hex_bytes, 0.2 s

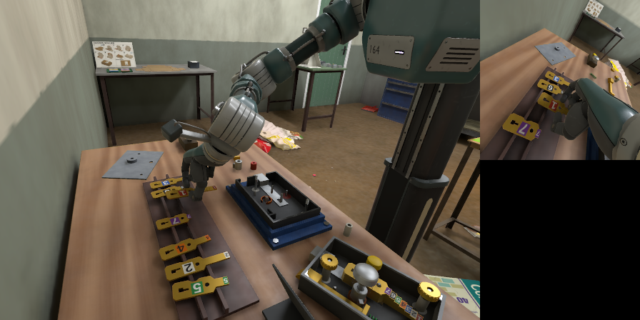R -97 326 475, -20 98 -10, -45 0 89, 13, tips 18 27 107, 17 65 107, 6 44 63, -10 43 57, -22 41 51. Base. Camera 361, 2 45 89, 100 -4 0

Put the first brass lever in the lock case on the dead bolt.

8007FA7C88177FB7AEFFF800800800800800800800800800800800800800800800800800800
